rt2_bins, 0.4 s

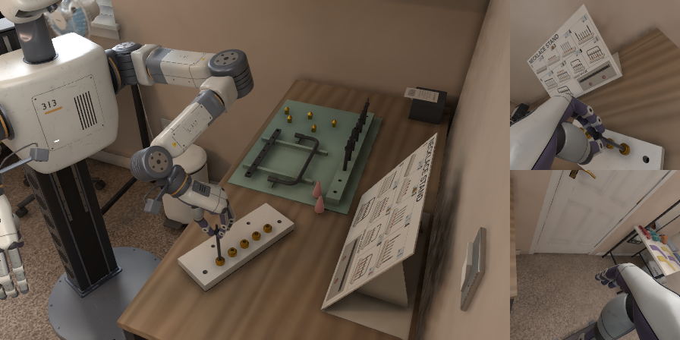R 442 -299 241, 0 0 -100, 91 -41 0, 96, tips 15 -12 123, 21 106 124, 4 106 125, -13 107 122, -28 104 102. L 571 68 139, 7 9 -99, -76 -64 -12, 7, tips 14 -34 125, 24 -55 125, 6 -58 126, -9 -41 61, -21 -40 55. Base. Camera 1135 -402 897, -54 57 -62, 73 68 -1

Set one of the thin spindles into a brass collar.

0 128 128 128 128 128 128 0 128 128 128 128 128 128 128 128 128 128 128 128 128 128 128 128 128 121 128 128 128 255 128 128 128 128 128 128 128 128 128 128 128 128 128 128 128 128 128 128
